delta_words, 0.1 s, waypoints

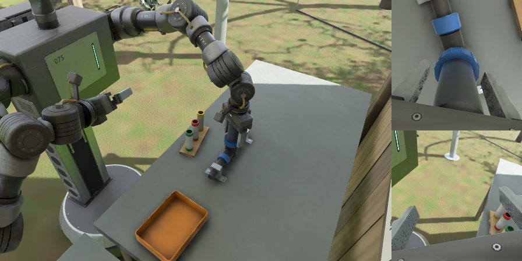R -240 460 625, 23 32 92, 92 -39 -9, 110. L 141 649 658, 0 100 0, -46 0 89, 70. Base. Camera 1602, 1 69 73, 100 -1 0

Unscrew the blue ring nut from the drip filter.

R right 0 L down 1 ccw 1 close 22 B500500500
